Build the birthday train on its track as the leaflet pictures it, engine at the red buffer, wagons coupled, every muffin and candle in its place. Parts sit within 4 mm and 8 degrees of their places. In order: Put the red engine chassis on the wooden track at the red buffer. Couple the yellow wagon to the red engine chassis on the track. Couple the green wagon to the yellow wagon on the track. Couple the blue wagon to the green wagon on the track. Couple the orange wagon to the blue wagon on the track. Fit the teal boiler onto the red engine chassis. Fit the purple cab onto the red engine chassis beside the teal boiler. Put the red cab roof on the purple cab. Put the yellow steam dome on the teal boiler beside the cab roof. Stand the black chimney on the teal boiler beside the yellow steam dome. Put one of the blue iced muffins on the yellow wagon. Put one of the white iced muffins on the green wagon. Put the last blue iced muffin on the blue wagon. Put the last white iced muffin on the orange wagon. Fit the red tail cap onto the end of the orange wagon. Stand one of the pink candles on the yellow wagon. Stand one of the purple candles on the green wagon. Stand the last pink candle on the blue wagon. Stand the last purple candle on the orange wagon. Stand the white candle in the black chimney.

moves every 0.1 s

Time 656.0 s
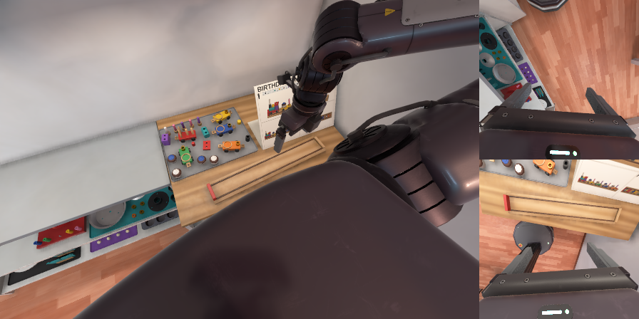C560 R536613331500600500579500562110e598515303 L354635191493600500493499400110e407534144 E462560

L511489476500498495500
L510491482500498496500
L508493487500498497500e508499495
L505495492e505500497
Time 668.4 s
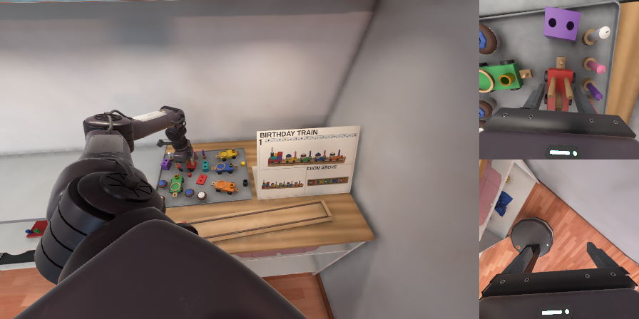C548 R600616209500600500574500433110e582519143 L432678398500600500508500600050e420573333 E542548

L500499499500500500460
L500499499500500500490
L500499498500500500490
L500499498500500500490
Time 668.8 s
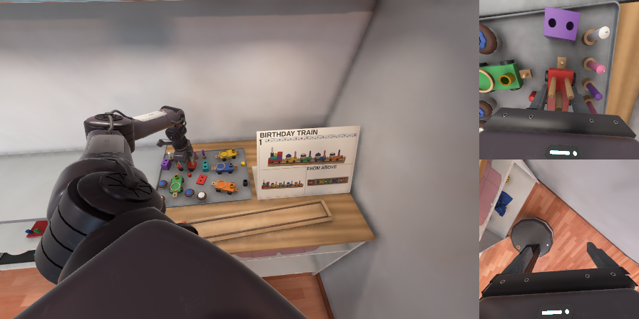C548 R600616209500600500574500433110e582519143 L432678398500600500508500600043e421573334 E542548

hold
hold
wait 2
L500492499
L500484498500499500500
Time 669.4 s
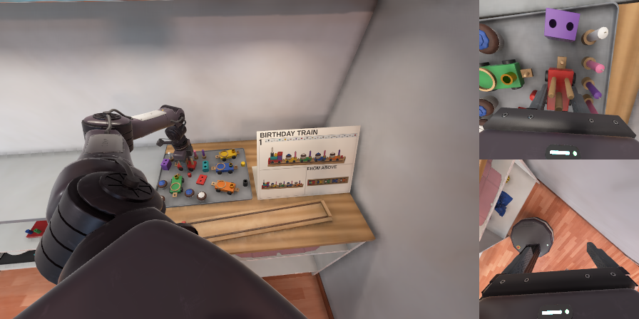C548 R600616209500600500574500433110e582519143 L432676398500600500508500600043e420573333 E542548

L501475496500495500500
L502470491500491500500
L505476484500482500500
L507487476500473500500
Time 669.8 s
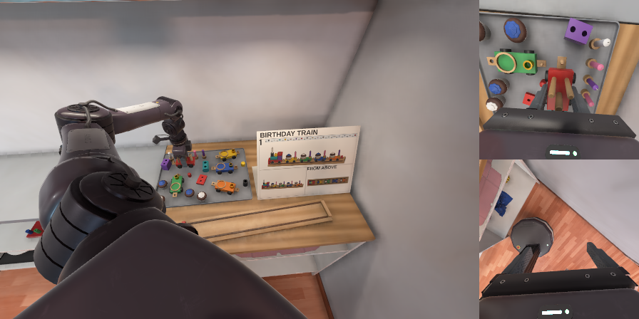C548 R600616209500600500574500433110e582519143 L434666393500600500487500599043e413565331 E542548

L510495469500465500500
L511498464500458500500
L512499462500455500500
L512499462500455499500
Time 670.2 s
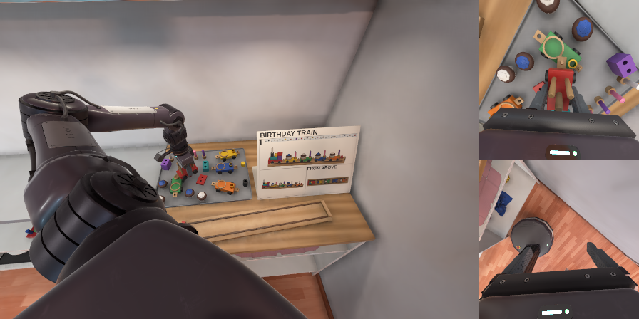C548 R600616209500600500574500433110e582519143 L438665380500600500438500578043e407556326 E542548

L512499462500454499500
L511498462500454500500
L512499462500454500500
L512499462500454500500
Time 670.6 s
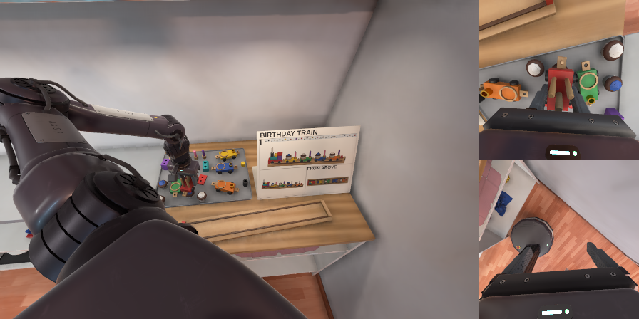C548 R600616210500600500574500433110e582519143 L444665362500600501401500511043e403548322 E542548

L511499461500454500500
L511499462500455500500
L512499462499455499500
L512499462499454500500
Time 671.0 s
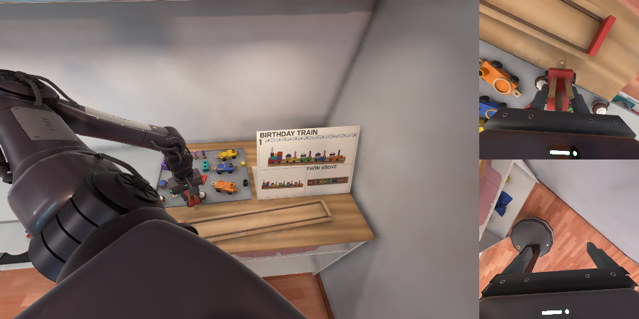C548 R600616210500600500574500433110e582519143 L449665347500600500412500453043e402544320 E542548

L512500462500454500500
L512500462500455500500
L511499462500455500500
L511499464500456500500
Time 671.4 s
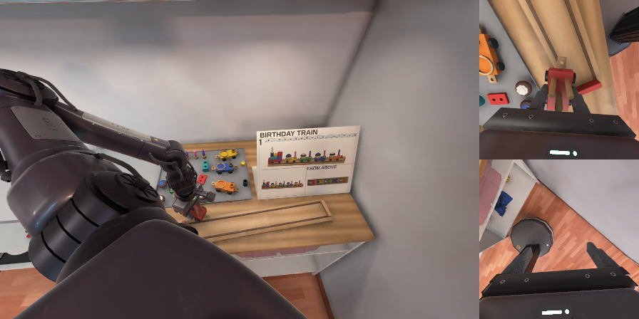C548 R600617210500600500574500433110e582519143 L455665329500600500471500404043e402543320 E542548

L510499468499461500500
L508500474499468500500
L505503482500478500500
L503505489500487500500
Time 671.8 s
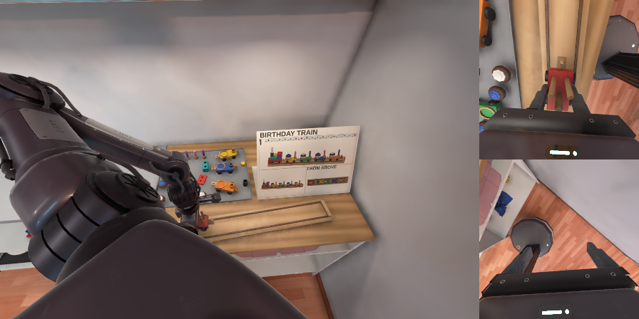C548 R600617210500600500574500433110e582519143 L458666320500600500510500401043e402546321 E542548

L501503494500494500500
hold
hold
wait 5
L499500499
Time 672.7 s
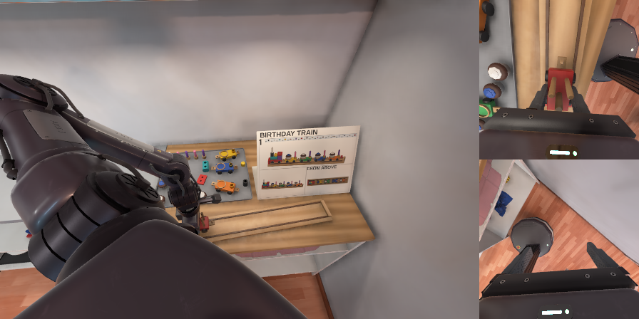C548 R600617210500600500574500433110e582519143 L458667318500600500515500401043e402547321 E542548

L498502499500499500500
L497503498
L498504499501499499500
L499505499
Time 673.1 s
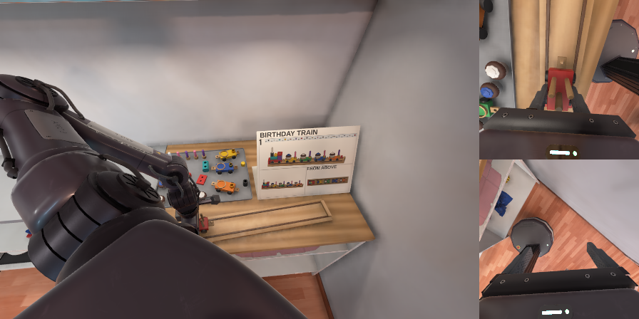C548 R600617210500600500574500433110e582519143 L457668318500600500517500401043e403547321 E542548

L500505499500500500500
L500504499
L499504500
L499504499
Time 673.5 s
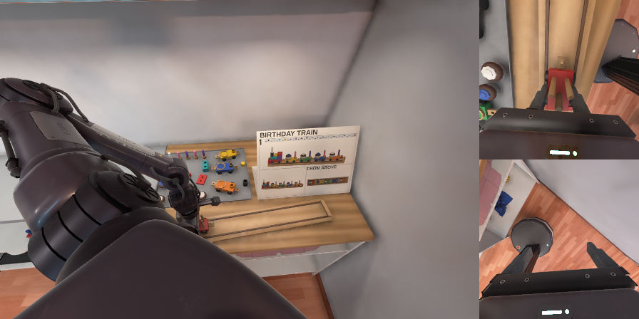C548 R600617210500600500574500433110e582519143 L458671318500600500517500401043e403549322 E542548

L500504499
L500504499
L499504499
L499504500
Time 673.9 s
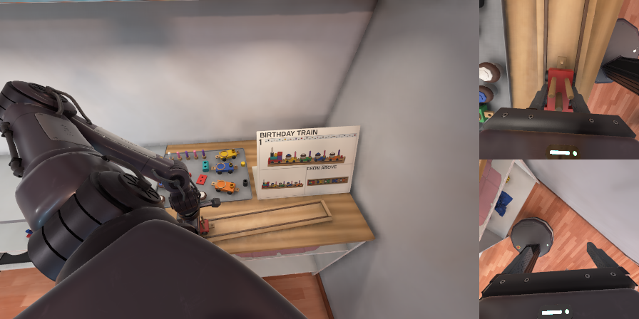C548 R600617210500600500574500433110e582519143 L457673318500600500517500401043e403550323 E542548

L500504500
L500504499
L500505499
L499505499
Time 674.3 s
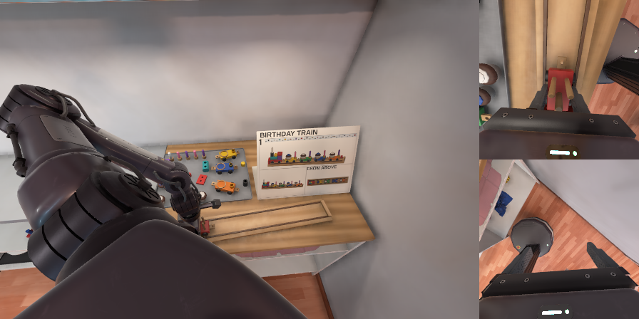C548 R600617210500600500574500433110e582519143 L458675318500600500517500401043e404552323 E542548

hold
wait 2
L500499499500500500512
hold
hold
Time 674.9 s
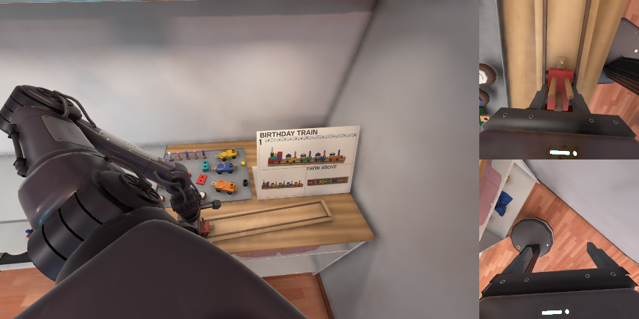C548 R600617210500600500574500433110e582519143 L458676318500600500517500401051e404552323 E542548

hold
hold
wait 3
L499494500
L499486500
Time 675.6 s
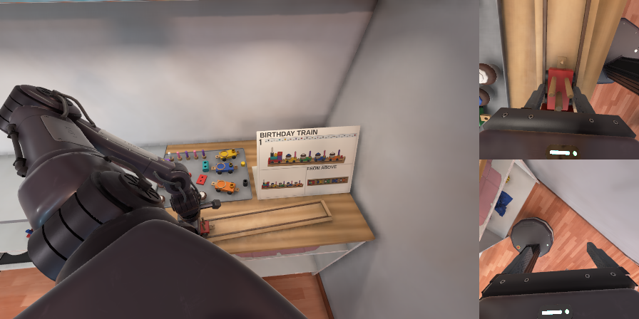C548 R600617210500600500574500433110e582519143 L458675318500600500517500401055e404552323 E542548

L500474499
L500466499e492479488
L499470499
L500478500
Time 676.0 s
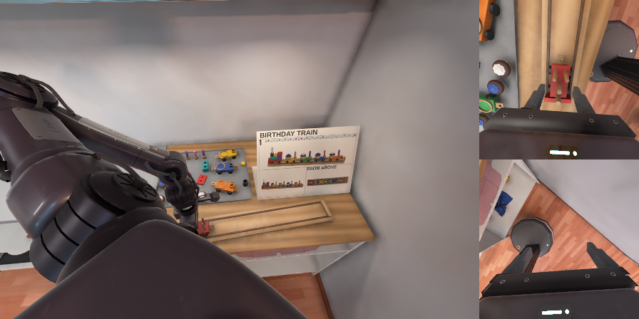C548 R600617210500600500574500433110e582519144 L458662318500600500517500401055e401543319 E542548

L500488504500502500500
L500496511500504501482
L500500523500508502500
L501500535500513503500
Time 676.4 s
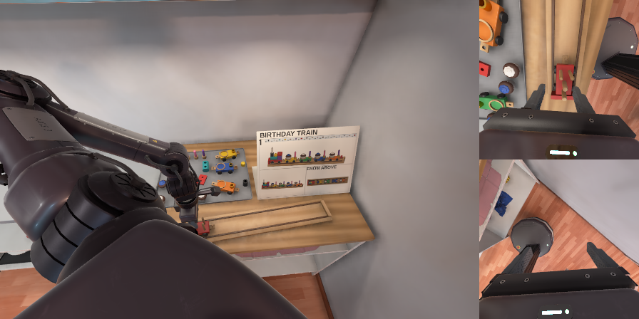C548 R600617210500600500574500433110e582519144 L458659324498600500510501400052e401543319 E542548

L503500547500518504500
L505500556500522505500
L508500561501524505500
L510499562502524505500
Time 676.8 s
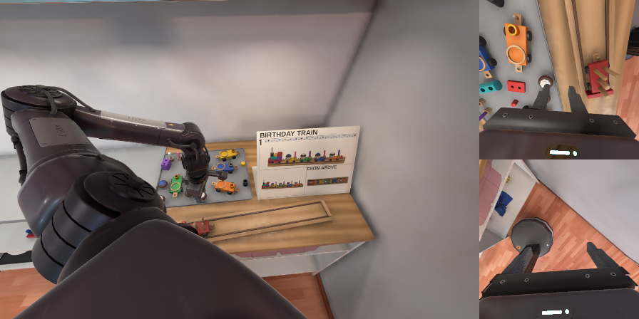C548 R600617210500600500574500433110e582519143 L460660344493600501483500402037e405554325 E542548

L513499561502524506500
L515499560503524506500
L518499560504524505500
L520499560504525505500
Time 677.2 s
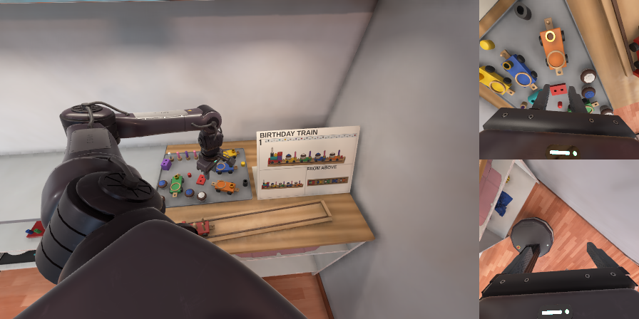C548 R600617210500600500574500433110e582519143 L467659374487599509445500417037e417568333 E542548

L522499559504525504500e537517518
L524499559505524504500
L527499559506524504500
L529502556506524503500
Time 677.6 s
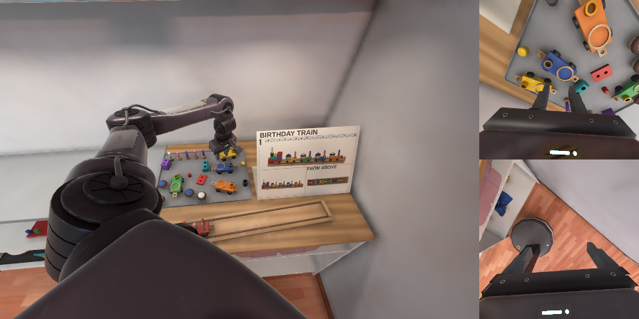C548 R600616209500600500574500433110e582519143 L478659400486597519418499443037e434574340 E542548

L526508548506521502500
L523513539505517502500
L516513527504511501500
L509509516504507500500
